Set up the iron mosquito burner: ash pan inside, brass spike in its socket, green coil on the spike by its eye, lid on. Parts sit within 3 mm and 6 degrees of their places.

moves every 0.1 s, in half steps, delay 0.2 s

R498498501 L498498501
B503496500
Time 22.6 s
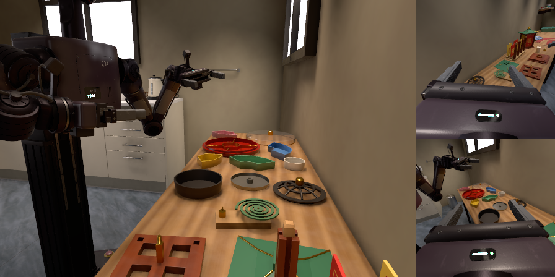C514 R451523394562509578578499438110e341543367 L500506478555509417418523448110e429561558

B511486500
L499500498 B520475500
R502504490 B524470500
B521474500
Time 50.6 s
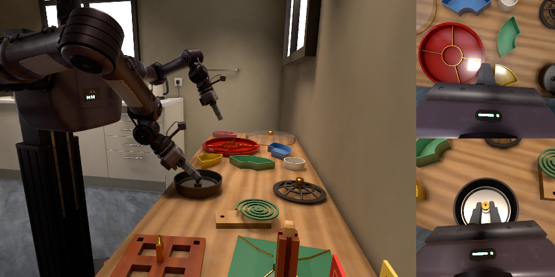C514 R490582440570571510518496402017e445488368 L512549524545589492483499401000e431500581

R502506499
R499502498
hold
hold
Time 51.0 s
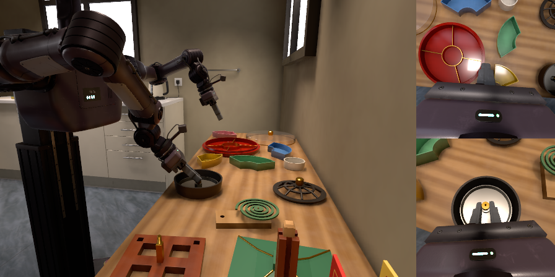C514 R491584440570571510518496402017e445488369 L512549524545589492483499401000e431500581

hold
R497498499500500500511
hold
hold
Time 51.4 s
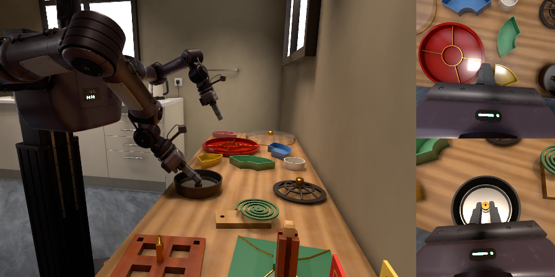C514 R490584440570571510518496402017e445488369 L512549524545589492483499401000e431500581

hold
hold
hold
hold
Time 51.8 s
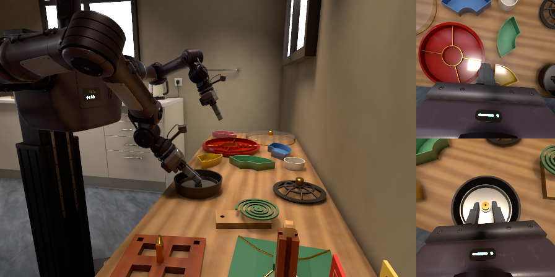C514 R490584440570571510518496402028e445488369 L512549524545589492483499401000e431500581

hold
R497484499
R499468498500500500540
R507452490500500500540
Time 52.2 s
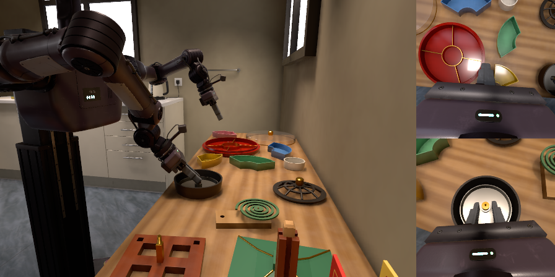C514 R490583440570571510518496402028e445488368 L512549524545589492483499401000e431500581

R514444478501502502540
R534454454501504506540
R551474430501506511540
R560490419501506513540e465482459
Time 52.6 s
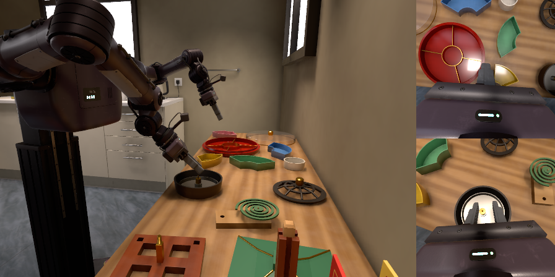C514 R494573434568573509517496402046e441482363 L512549524545589492483499401000e431500581

R561498417501506513540
R561500417501506511540
R559500418501506513500
R559502418501506513500
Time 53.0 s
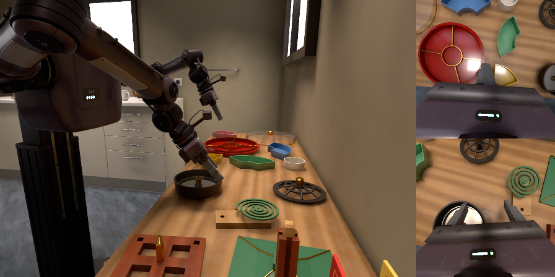C514 R510572414560580506512498401106e434479354 L512549524545589492483499401000e431501581

R560504419501506511500
R554512426501504511500e507508506
R546518437500504509500e511510510
R533518456e514514511
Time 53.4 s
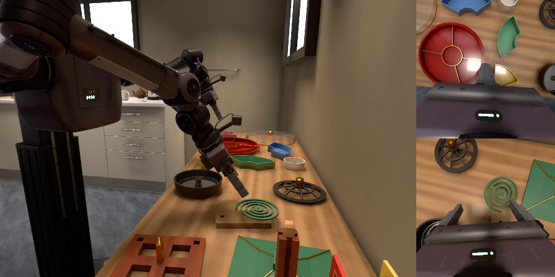C514 R522573400554584505509500400110e433481353 L512549524545589492483499401000e431501581

R519516474
R507510486500500500500
R499504494
hold
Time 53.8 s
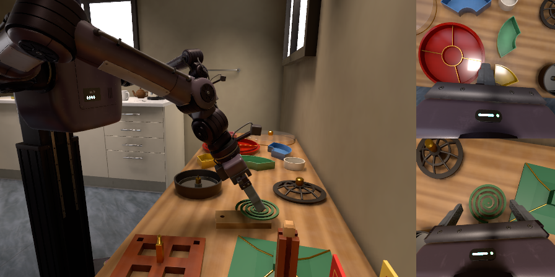C514 R528577393552586504508500400110e435483354 L512549524545589492483499401000e431501581

hold
hold
R508514498
R516530497
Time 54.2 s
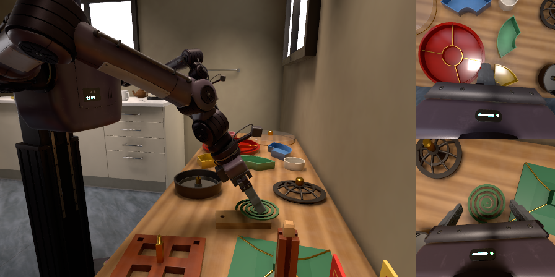C514 R527577393552585504508500400110e435483354 L512549524545589492483499401000e431501581

R512534497
R504528498500502500500
R496516500
hold
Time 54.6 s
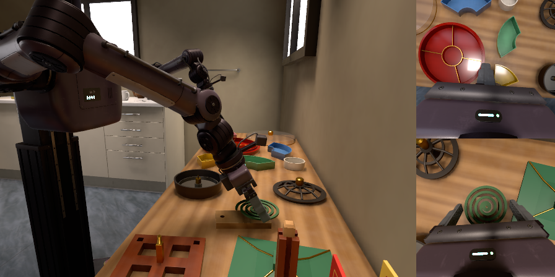C514 R530584392551586504507500400110e437488356 L513549524545589492483499401000e431501581

R497498499
R499498498500500500497
hold
hold
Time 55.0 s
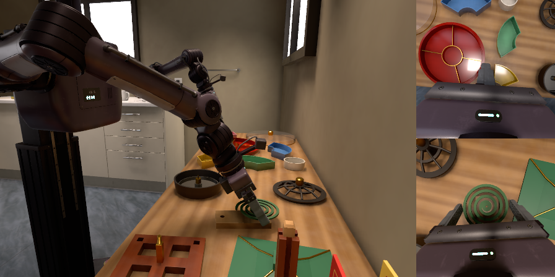C514 R530585392551586503507500400110e437488356 L512549524545589492483499401000e431501581

R496498500500500500497
hold
R497498499502500499497
hold
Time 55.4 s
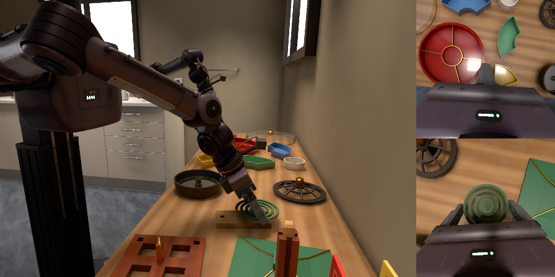C514 R530585393551586503507500400104e437488356 L512549524545589492483499401000e431501581

hold
hold
hold
R497484499
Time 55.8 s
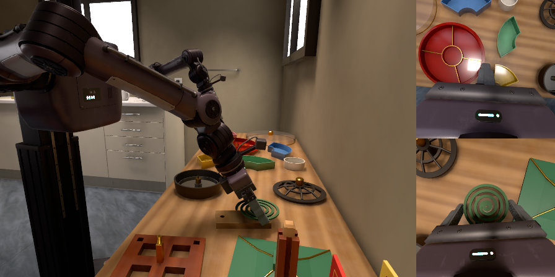C514 R530585392551586504507500400103e437488356 L512549524545589492483499401000e431501581

R496466502
R488446512499496498500
R475440527500492500500
R455454550500486500500e490466498
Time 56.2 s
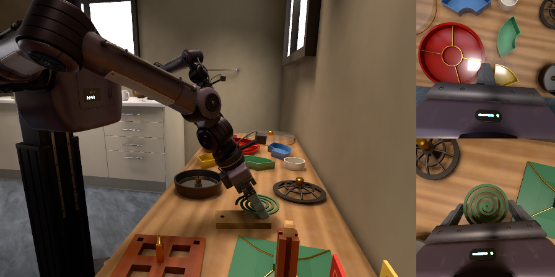C514 R528577395552585505509500400103e436485355 L512549524545589492483499401000e431501581

R439476572500482500500
R432492582500482500500
R430498583500480500500
R430498583500480500500
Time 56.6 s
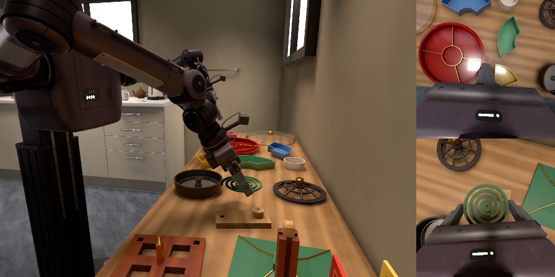C514 R517572408551585510520500402103e433479354 L512549524545589492483499401000e431501581

R430498583500480500500
R430498583500480500500e514490520
R430502583500480500500e519494527
R437508573500482500500e519498527
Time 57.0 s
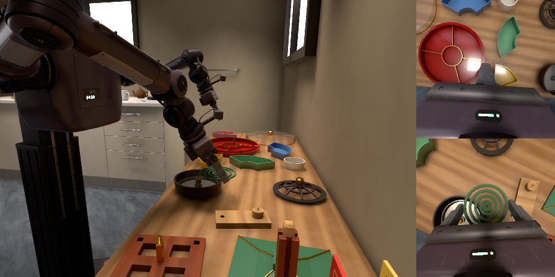C514 R502572426549585518535500406103e435477356 L512549524545589492483499401000e431501581

R445518563501486502500
R464522541501492502500
R482524519500496500500
R491516504
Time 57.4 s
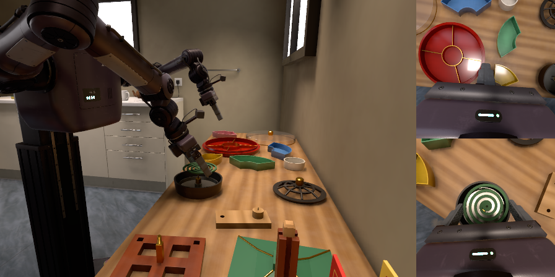C514 R491576440546586523544500410103e439478362 L512549524545589492483499401000e432501581

R496506500
hold
hold
R497500499
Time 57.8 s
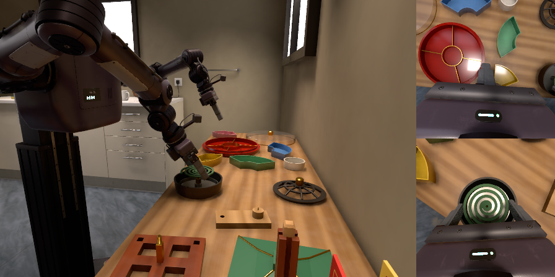C514 R490578440546586523545500411103e440480362 L512549524545589492483499401000e432501581

R497504499
R497506499
R497508499
R497510499
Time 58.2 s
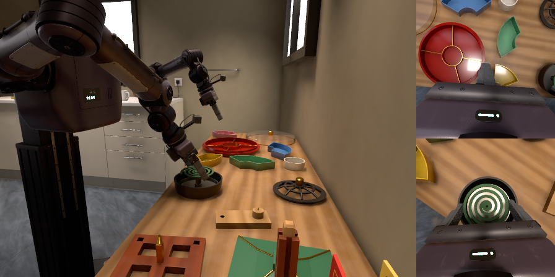C514 R490579441546586523545500411103e440480362 L512549524545589492483499401000e432501581

R497510499
R499510498
R499510498
R497508499
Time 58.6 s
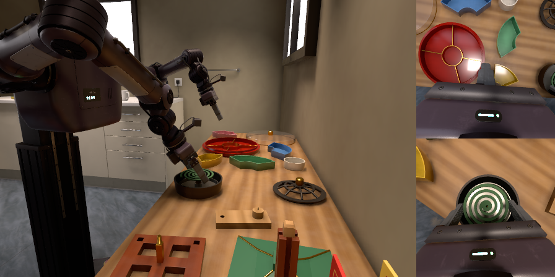C514 R490581440546586523545500411103e440482363 L512549524545589492483499401000e432501581

R497508499
R497506499
hold
R497500499
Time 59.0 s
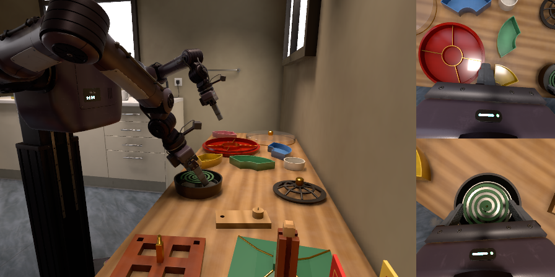C514 R490583440546586523545500411103e441483363 L512549524545589492483499401000e432501581

hold
R497498499500500500507
hold
hold
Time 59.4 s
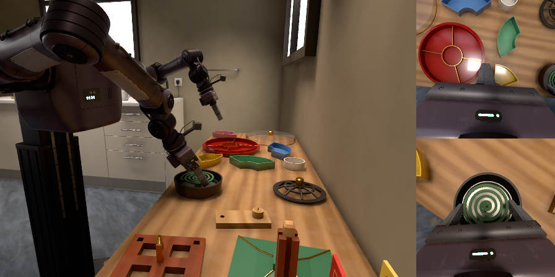C514 R490583440546586523545500411103e441483363 L512549524545589492483499401000e432501581

hold
hold
hold
R497484499 L507502481500500500540
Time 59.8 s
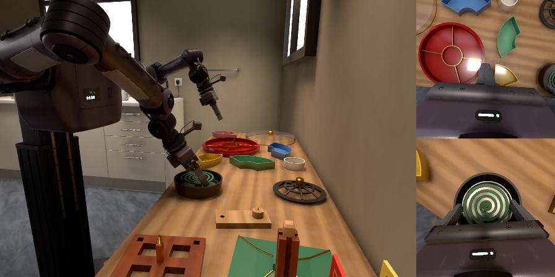C514 R490583441546586523545500411110e441483363 L512549524545589492483499401000e432501581

R497466499 L520506462
R499444498502502499500 L534510440502506499500
R499426494500504500500 L543514425501510497500
R495408489500512500500e479444498 L548516414499512498500
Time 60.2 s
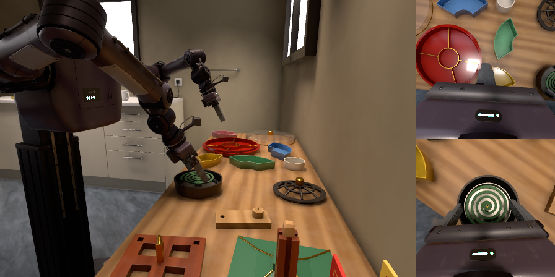C514 R490574440547586523544500410110e439479362 L518551515545589491480500402007e440498579

R492398484501520502500e473438499 L549516411499512498500
R485400467501522502500e463444486 L549518411498514496500
R476414447499524503500e452454472 L551518410498514496500
R467446423499524503500e444474455 L550516408498514496500
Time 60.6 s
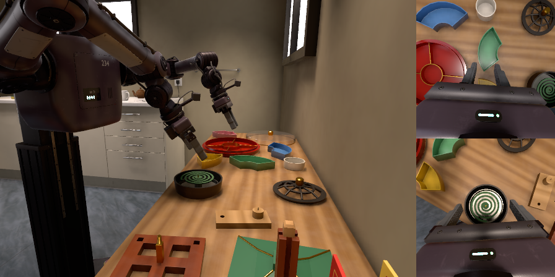C514 R488553435549586516531501405110e432467359 L530555496545588486471500404040e458493569

R458480405501524502500e436496442 L548518409498514496500
R454496396501524502500e429506438 L550520408498512496500e562490429
R454500396499524503500e426512440 L551520410500512496500
R455500398499524503500e421518444 L550518413500514496500
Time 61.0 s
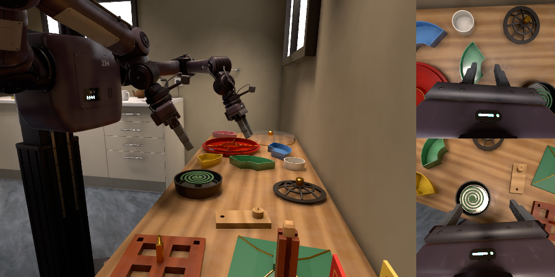C514 R481549417549587508515501401110e418464347 L541560478545587482463499407040e473491555

R453500398499524503500e416526446 L549522416499514498500
R453500398498524501500e408530450 L551522415498514496500
R455500398498522501500e402538455 L550522413498514496500
R455500398499524503500e401546462 L550526413498512496500
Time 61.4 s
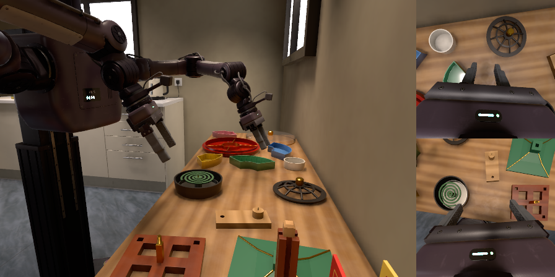C514 R472549394549587499497501400110e399469335 L553565459545587477454500411040e484491538

R452500397499524503500e401552473 L549526416498512496500
R453500398499524503500e406556482 L544528424499512498500
R454498400501524502500e408562492 L539524436499508498500
R456498399501524502500 L529518453
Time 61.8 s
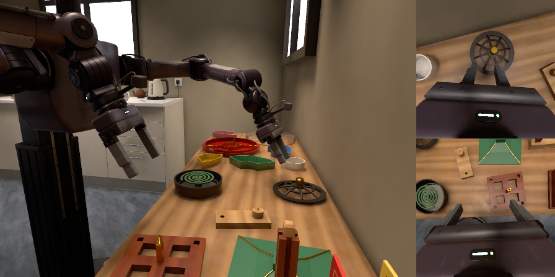C514 R462549371547588491479501402110e376481328 L563571441543586472446500416040e490495519

R455500404499524503500 L518510472
R465498428498518501500 L508504490
R478496453498512501500 L503500501
R485496467498508501500 L500500504
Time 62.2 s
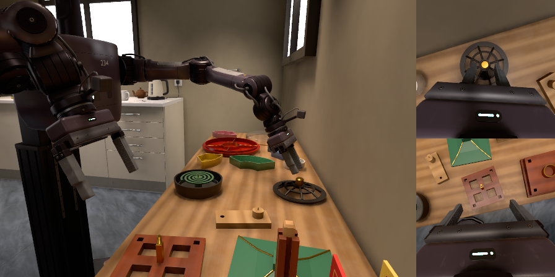C514 R453549351544589484464502407110e358495329 L568574433543586472445501417040e491497508

R485498467498508501500
R485498467498508501500 L498500501
R480498461500510500500e483506506
R471498443500512500500e469504510
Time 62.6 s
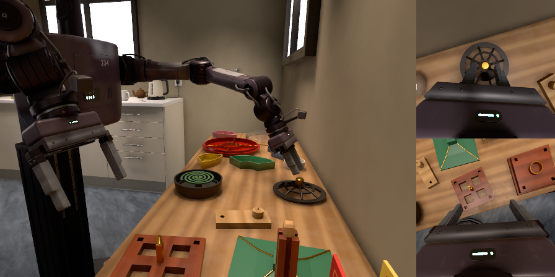C514 R450549342542589481457500410110e354499331 L568575433543586472445500417040e491497508

R467500434499512503500e466502511
R472498445e474500510
R483496464e484500508
R491498485499502498500e495498504
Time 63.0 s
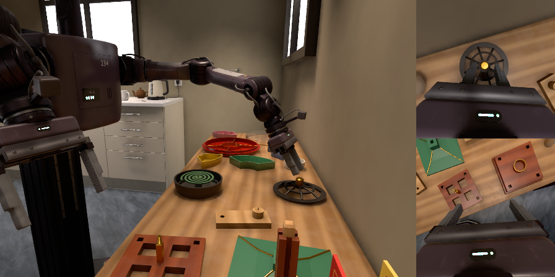C514 R444549330540589478452500412110e346501334 L568575433543585472445501417040e491498508

Re498498501
R500498504500500500500 L499498503
hold
hold
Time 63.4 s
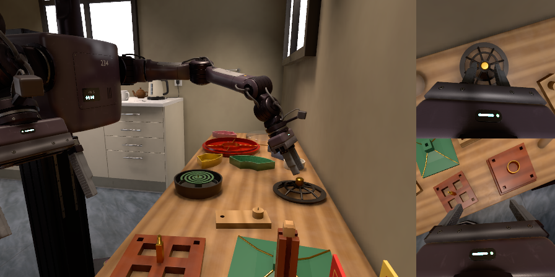C514 R444549328540589478451500413110e345501334 L568575433543585472445500417040e491497508

hold
hold
R500498504 L498498505
L499500507
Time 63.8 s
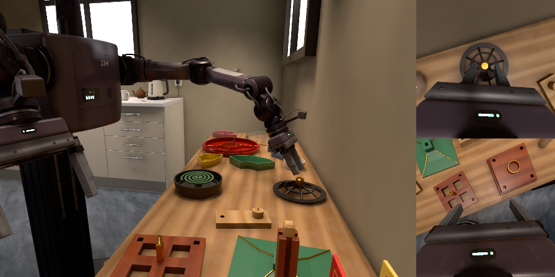C514 R444549328540589478451500413110e345501334 L568575433543586472445501417040e491497508

R498498505
hold
hold
hold
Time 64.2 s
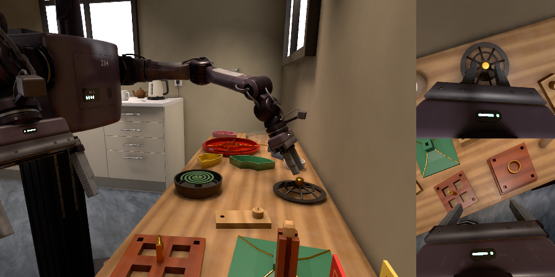C514 R444549328540589478451500413110e345501334 L569575433543585472445501417040e491497509

L504508498
L510518493
L508526494
L505528497499502498500
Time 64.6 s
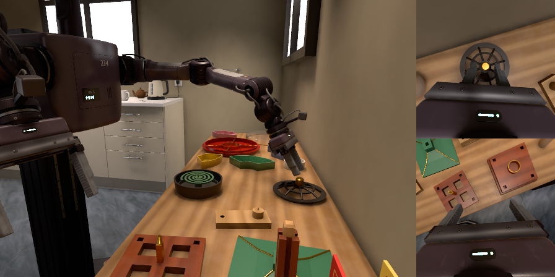C514 R444549328540589478451500413110e345501334 L570578432543586472445500417040e490499506

L503524501
L499518503
L499508503
hold
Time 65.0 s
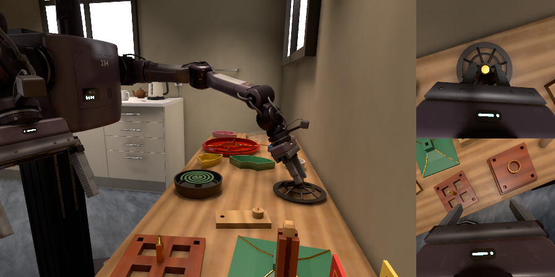C514 R444549328540589478451500413110e345501334 L571582432544585471444501417040e490502504

hold
L497498503500500500460
hold
hold
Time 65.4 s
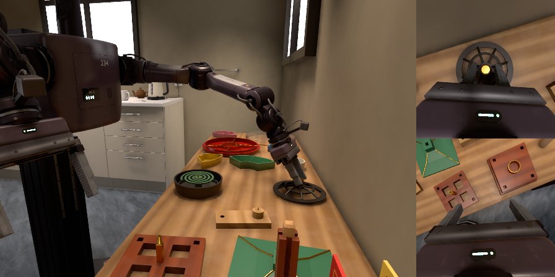C514 R444549328540589478451500413110e345501334 L571583432544585471444501417040e490502504

hold
hold
hold
hold
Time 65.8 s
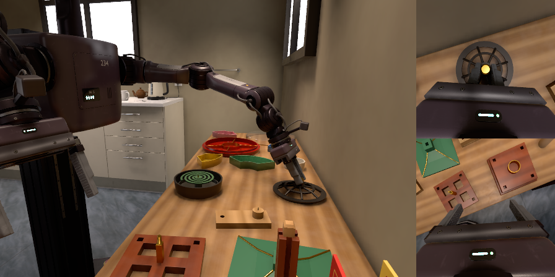C514 R444549328540589478451500413110e345501334 L571583432544585471444501417023e490502504

hold
L498480501
L496456502
L490426502498502501500
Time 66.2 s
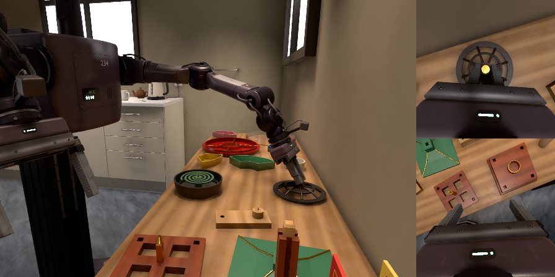C514 R444549328540589478451500413110e345501334 L571582432543585471444501417023e490502504

L478410506498506501500
L455414508500508500500
L431434508500510500500
L412464510500510500500
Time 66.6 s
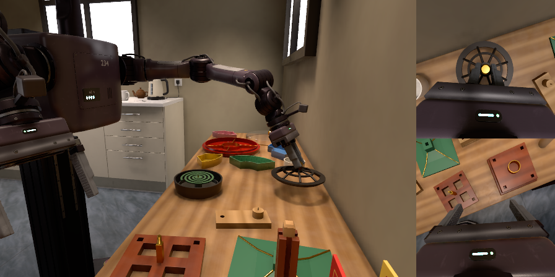C514 R444549328540589478451500413110e345501334 L566565432542585469441500419023e490493512

L400486513500510500500
L396498513500510500500
L395498511498510501500
L393498512498510501500e489498543
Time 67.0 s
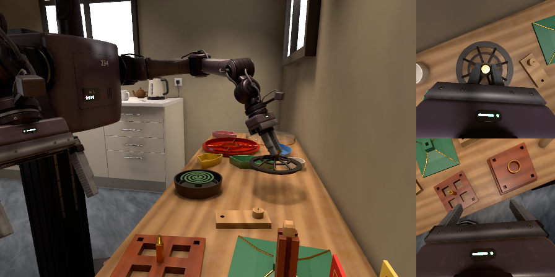C514 R444549328540589478451500413110e345501334 L545561434540585467435501424023e488491525

L393500512500510500500e488494536
L393500512500512500500e489494529
L393500512501512502500e491498524
L395498511501510502500
